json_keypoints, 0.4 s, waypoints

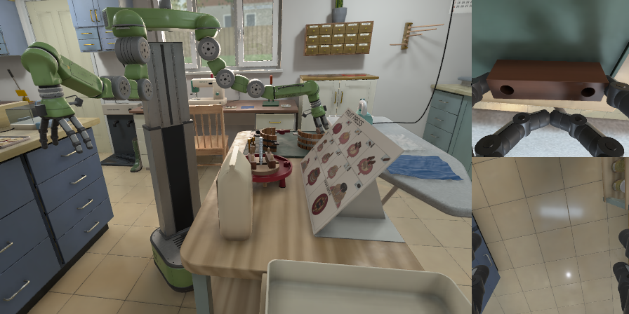R 393 -546 217, 0 0 -100, 84 55 0, 126, tips 18 -74 147, 18 74 147, -18 74 147, -18 -74 147. L 472 696 40, 22 26 -94, -76 65 0, 94, tips 19 52 146, 18 -58 146, -18 -6 140, -18 6 140. Base. Camera 1333 -580 462, -75 55 -37, 60 80 -3
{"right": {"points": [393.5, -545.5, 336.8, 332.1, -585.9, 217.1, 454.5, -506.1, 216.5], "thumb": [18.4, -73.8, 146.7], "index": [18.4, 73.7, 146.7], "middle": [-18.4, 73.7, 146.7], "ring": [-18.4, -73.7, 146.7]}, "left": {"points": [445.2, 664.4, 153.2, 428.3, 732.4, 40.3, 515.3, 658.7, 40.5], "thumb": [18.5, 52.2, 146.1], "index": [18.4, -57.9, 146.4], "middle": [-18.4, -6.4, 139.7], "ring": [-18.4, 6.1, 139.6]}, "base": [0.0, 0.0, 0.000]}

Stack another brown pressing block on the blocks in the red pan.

{"right": {"points": [393.3, -545.6, 336.8, 331.9, -585.9, 217.1, 454.3, -506.2, 216.6], "index": [18.4, 73.6, 146.7], "middle": [-18.4, 73.6, 146.7]}, "left": {"points": [461.1, 607.9, 211.7, 457.6, 672.1, 98.9, 525.0, 599.3, 99.0], "thumb": [18.5, 21.7, 142.4], "index": [18.4, -12.2, 140.6], "middle": [-18.4, -1.4, 137.7], "ring": [-18.4, 1.1, 137.6]}}
